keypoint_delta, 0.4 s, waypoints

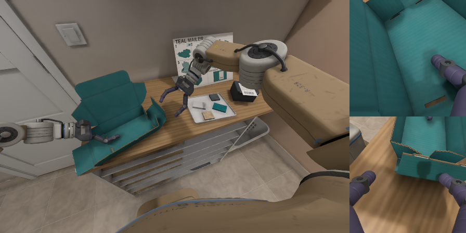R -25 385 394, -62 66 -44, -68 -15 72, 90, tips 0 -54 146, 0 53 147. L -279 451 319, 73 52 45, 31 34 -89, 67, tips 0 41 146, 0 -43 146. Base. Camera 481, 0 76 65, 100 0 0

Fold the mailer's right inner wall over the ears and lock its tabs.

R502523500490487496505503500t500500500i500500500 L504508499500515477492499516t500521499i500501500 B500500500
